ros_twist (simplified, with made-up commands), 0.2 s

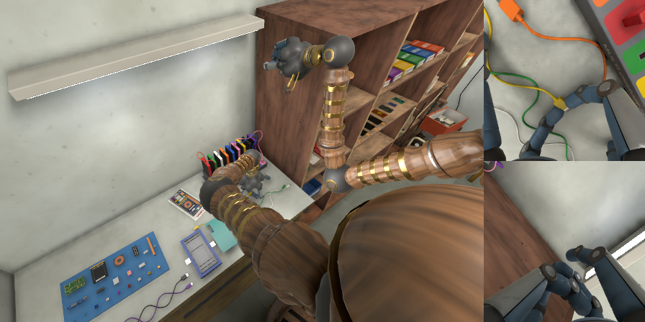R 750 -207 640, 91 0 -42, 42 0 91, 0, tips 0 33 117, 17 0 179, 1 -8 152, -17 0 179. L 681 -59 -1, 0 0 -100, 99 13 0, 10, tips 0 14 161, 141 0 161, 0 -15 161, -139 0 163. Base. Camera 138 368 1020, 55 -38 -74, -59 -81 -3

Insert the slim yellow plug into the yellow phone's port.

right_twist: {linear: {x: 0.000, y: 0.000, z: 0.000}, angular: {x: 0.00, y: 0.00, z: 0.00}}
right_gripper: {position: 0.000}
right_thumb: {thumb_x: 0.000, thumb_y: 0.000, thumb_z: 0.000}
right_index: {index_x: 0.000, index_y: 0.000, index_z: 0.000}
right_middle: {middle_x: 0.000, middle_y: 0.000, middle_z: 0.000}
right_ring: {ring_x: 0.000, ring_y: 0.000, ring_z: 0.000}
left_twist: {linear: {x: 0.000, y: 0.000, z: 0.000}, angular: {x: 0.00, y: 0.00, z: 0.00}}
left_gripper: {position: 0.000}
left_thumb: {thumb_x: 0.000, thumb_y: 0.000, thumb_z: 0.000}
left_index: {index_x: -0.006, index_y: 0.000, index_z: 0.004}
left_middle: {middle_x: 0.000, middle_y: 0.000, middle_z: 0.000}
left_ring: {ring_x: 0.009, ring_y: 0.000, ring_z: 0.007}
cmd_vel: {linear: {x: 0.000, y: 0.000}, angular: {z: 0.00}}
